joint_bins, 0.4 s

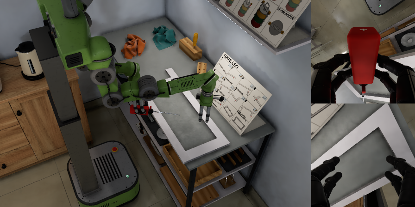R joints 16 9 73 17 42 -122 152, 568 -335 154, 0 0 -100, -58 -82 0, 94, tips 19 -55 147, 18 55 147, -18 55 146, -18 -55 147. L joints -49 -46 75 74 46 -100 -43, 284 -136 111, 3 -43 -90, 56 75 -34, 34, tips 20 25 144, 18 -26 144, -18 -24 144, -18 26 145. Torso joints 743. Base. Camera -163 -1266 1463, 29 62 -73, 90 -43 -1

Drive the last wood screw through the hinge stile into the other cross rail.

128 128 128 128 128 128 128 190 128 128 128 128 128 128 128 128 128 128 128 128 128 128 128 128 128 128 128 39 128 128 128 129 128 128 128 128 128 128 128 128 128 128 128 128
